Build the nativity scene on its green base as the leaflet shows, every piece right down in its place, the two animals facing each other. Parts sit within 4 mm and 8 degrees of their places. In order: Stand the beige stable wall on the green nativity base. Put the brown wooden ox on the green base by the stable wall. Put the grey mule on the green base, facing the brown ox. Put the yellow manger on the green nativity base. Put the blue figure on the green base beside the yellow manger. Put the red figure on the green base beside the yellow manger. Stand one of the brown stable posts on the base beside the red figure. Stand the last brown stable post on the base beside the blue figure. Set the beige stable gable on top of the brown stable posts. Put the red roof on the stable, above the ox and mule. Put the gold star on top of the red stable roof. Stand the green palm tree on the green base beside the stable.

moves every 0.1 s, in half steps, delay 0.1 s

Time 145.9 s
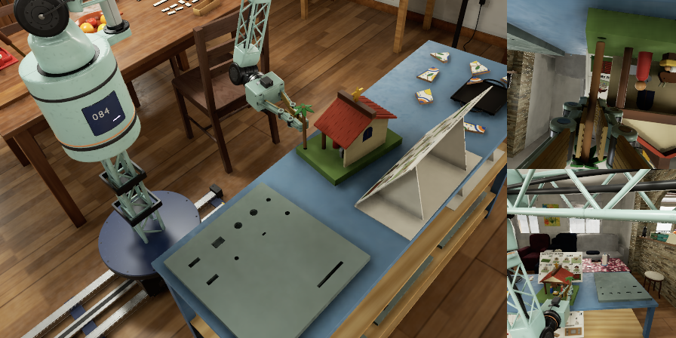C546 R513732522556508418583500556010e489609599

R500504498
R500506500
R500508500
R500510500
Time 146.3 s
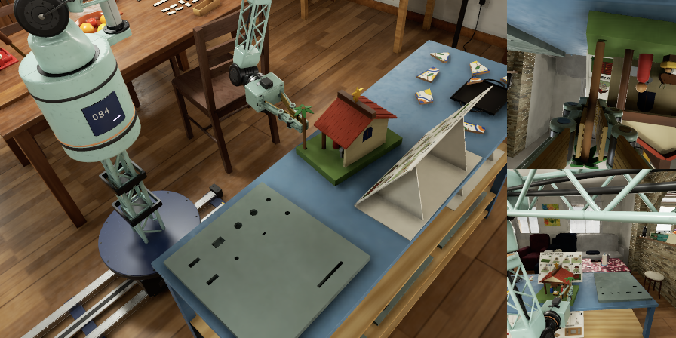C546 R513733522556508417583500556010e489610599

hold
hold
hold
hold
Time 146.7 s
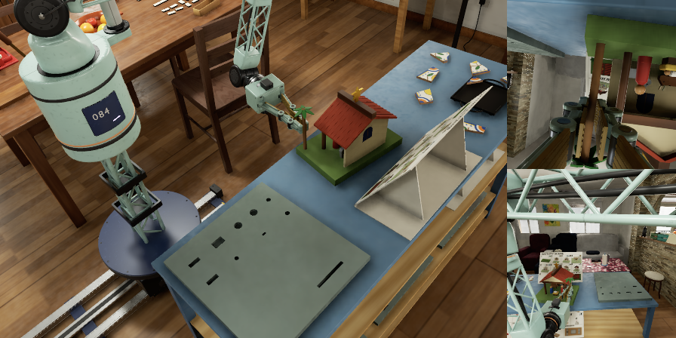C546 R513734522556508417583499556010e489611599

R500508500
R500514500
R498518500
R498516500
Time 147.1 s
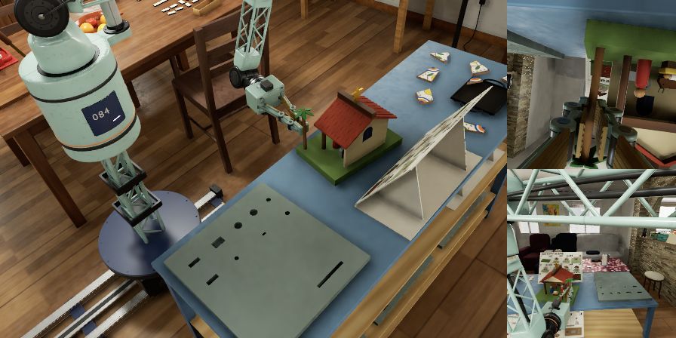C546 R513736522556508417583499556011e489614599

hold
R500504498
hold
hold
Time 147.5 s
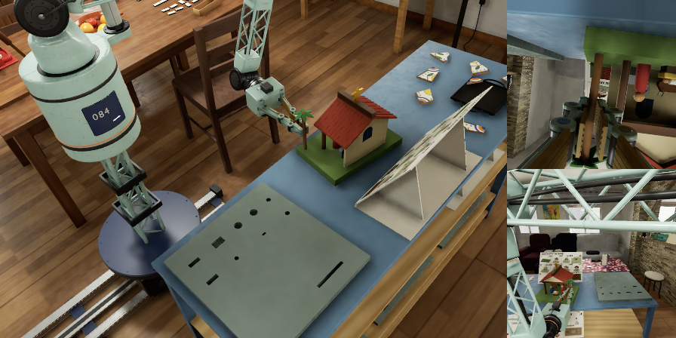C546 R513737522556508418583499556011e489615599

R500502500498502502540
R500502500498502502540
R498502500500500502540
R500500500500500500540
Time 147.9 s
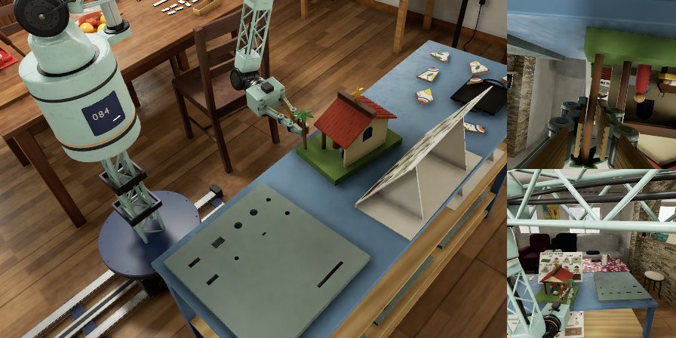C546 R513738522555508417583500555027e489615599

R500498500500500500540
R502500500500500500540
R500500500500500500535
hold
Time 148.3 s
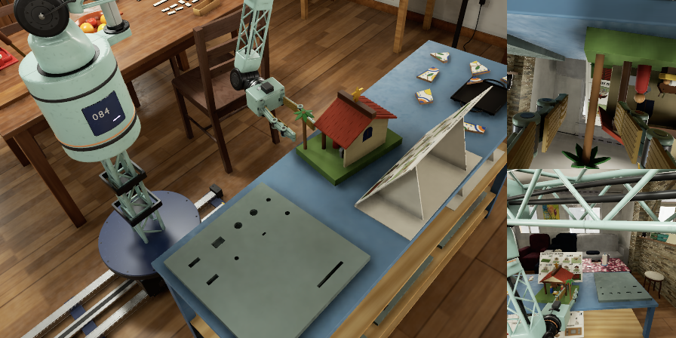C546 R513737522555508417583500555090e489615599

R500500500
hold
R498498502
R489498515
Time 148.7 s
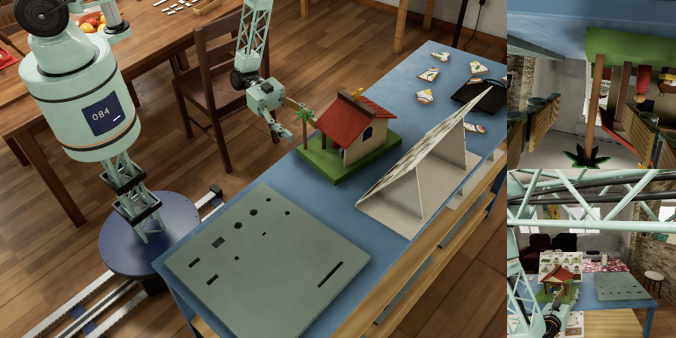C546 R513737522555508417583500555090e489615599

R480496531502500500500
R467494552
R456492568
R445490581
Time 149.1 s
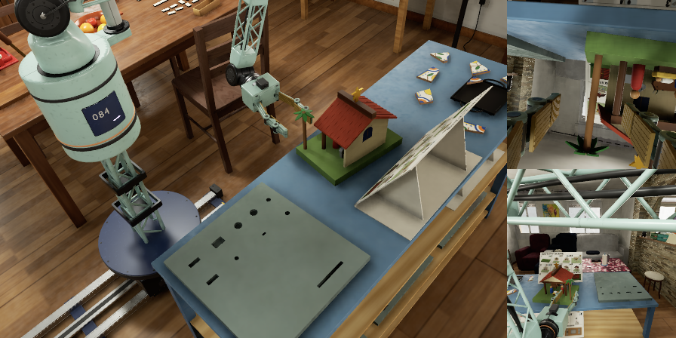C546 R506736531556509418583499556090e484614612

R443490587
R445492583
R450492573
R463496554
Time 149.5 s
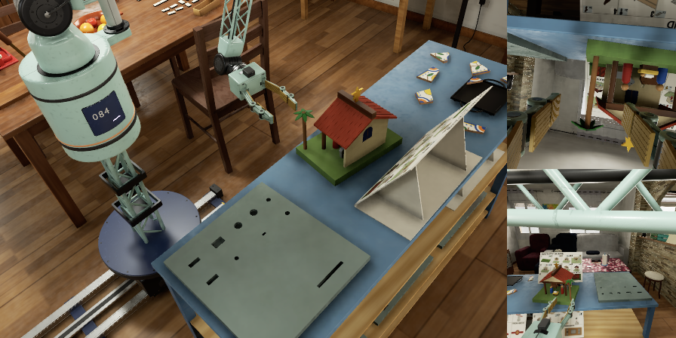C546 R494734549556509418582499557090e473613633

R476496537
R491498518
R498500506
hold
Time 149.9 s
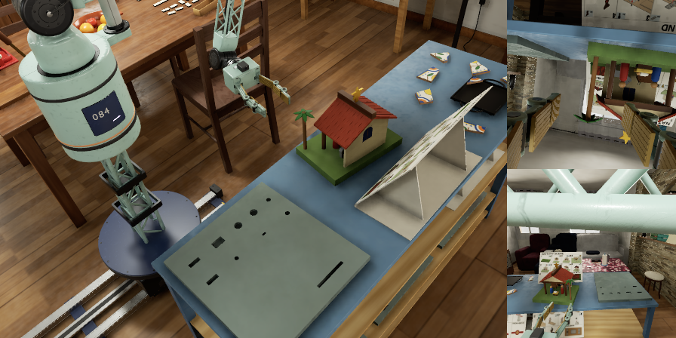C546 R492734553555509417583499556090e469612639

R500500500500500500500
R500500500
hold
hold
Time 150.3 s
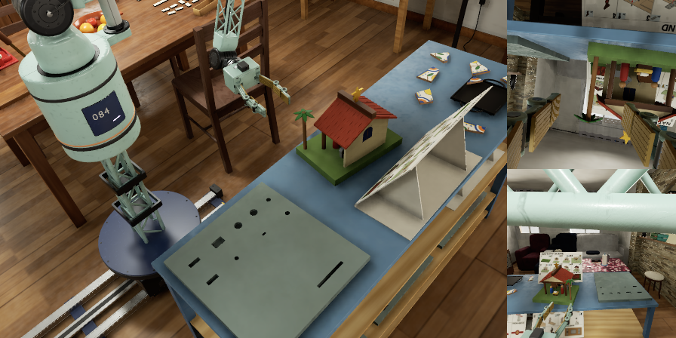C546 R492734553556509417583499556090e469612639

hold
hold
hold
hold
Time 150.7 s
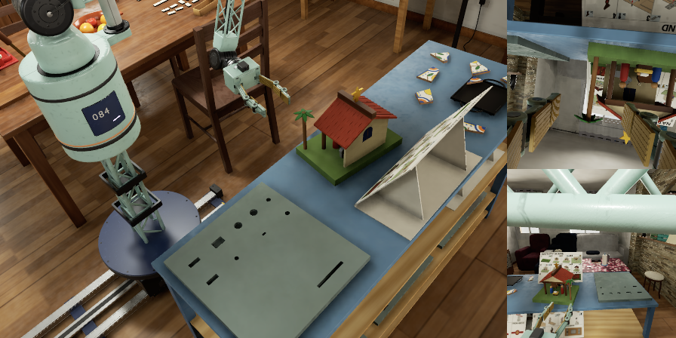C546 R492734553556509417583499556090e469612639

hold
hold
hold
hold
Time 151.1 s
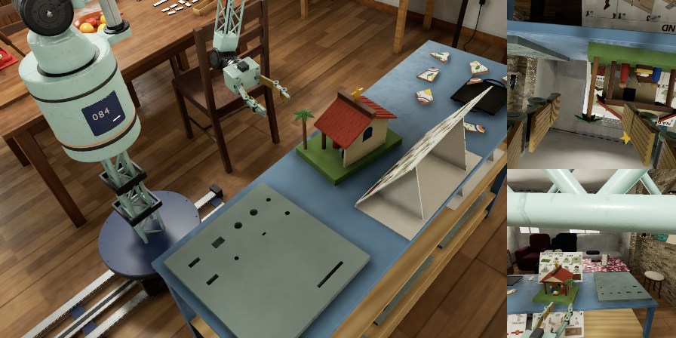C546 R492734553556509417583499556090e469612639

done
